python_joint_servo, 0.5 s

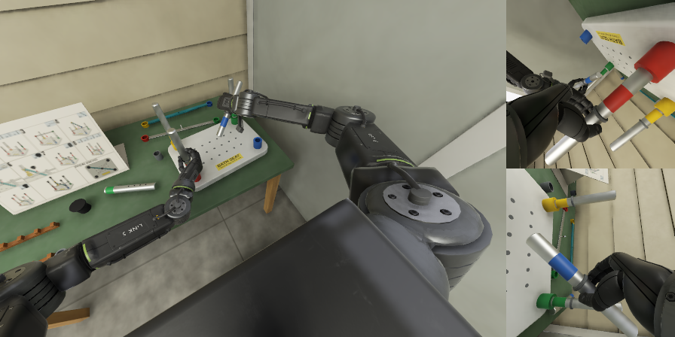R joints 63 46 -73 88 23 -39 9, 691 -242 208, 57 -38 -73, 70 68 19, 19, tips 13 22 104, 17 54 105, 4 54 105, -11 53 102, -23 49 92. L joints 53 29 -95 103 -50 -52 16, 557 -9 184, 99 13 4, -13 99 2, 19, tips 12 -24 104, 17 -55 105, 3 -55 106, -11 -55 103, -23 -51 92. Torso joints 651. Base. Camera 117 -36 650, 49 -28 -82, -49 -87 0
right.servo_j([1.103, 0.800, -1.267, 1.528, 0.404, -0.688, 0.165])
right.gripper.move(0.019)
right.move_thumb(0.013, 0.022, 0.104)
right.move_index(0.017, 0.054, 0.105)
right.move_middle(0.004, 0.054, 0.105)
right.move_ring(-0.011, 0.053, 0.102)
right.move_little(-0.023, 0.049, 0.092)
left.servo_j([0.926, 0.507, -1.656, 1.791, -0.875, -0.909, 0.284])
left.gripper.move(0.019)
left.move_thumb(0.012, -0.024, 0.104)
left.move_index(0.017, -0.055, 0.105)
left.move_middle(0.003, -0.055, 0.106)
left.move_ring(-0.011, -0.055, 0.103)
left.move_little(-0.023, -0.051, 0.092)
torso.move(0.651)
base.move(0.000, 0.000, 0.000)

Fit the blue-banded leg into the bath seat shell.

right.servo_j([1.103, 0.800, -1.267, 1.529, 0.405, -0.689, 0.164])
right.gripper.move(0.004)
right.move_thumb(0.013, 0.050, 0.093)
right.move_index(0.017, 0.039, 0.100)
right.move_middle(0.004, 0.045, 0.102)
right.move_ring(-0.010, 0.049, 0.101)
right.move_little(-0.023, 0.050, 0.092)
left.servo_j([0.877, 0.483, -1.664, 1.710, -0.964, -0.895, 0.356])
left.gripper.move(0.004)
left.move_thumb(0.013, -0.059, 0.087)
left.move_index(0.017, -0.037, 0.098)
left.move_middle(0.004, -0.044, 0.101)
left.move_ring(-0.010, -0.048, 0.101)
left.move_little(-0.023, -0.050, 0.092)
